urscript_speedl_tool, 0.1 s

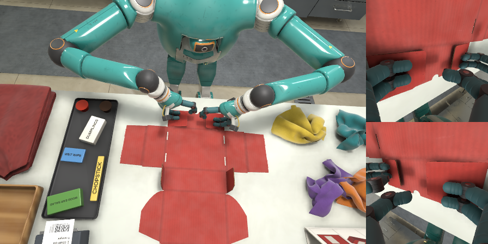R 61 716 378, 57 82 -5, -82 57 3, 42, tips 0 -30 129, 12 30 131, -12 28 130. L 152 715 357, -57 82 3, -82 -57 4, 43, tips 0 31 130, 12 -29 131, -12 -30 130. Base. Camera 742, 6 90 43, 100 -7 0

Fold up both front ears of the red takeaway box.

speedl(in_tool([0.014, -0.008, -0.017, -0.14, -0.04, -0.06]), a=5) # right
rq_move(170) # right
set_thumb([0.000, 0.000, 0.000]) # right
set_index([0.000, 0.000, 0.000]) # right
set_middle([0.000, 0.000, 0.000]) # right
speedl(in_tool([-0.007, 0.009, -0.025, 0.04, 0.03, 0.02]), a=5) # left
rq_move(168) # left
set_thumb([0.000, 0.000, 0.000]) # left
set_index([0.000, 0.000, 0.000]) # left
set_middle([0.000, 0.000, 0.000]) # left
set_base([0.000, 0.000, 0.00])
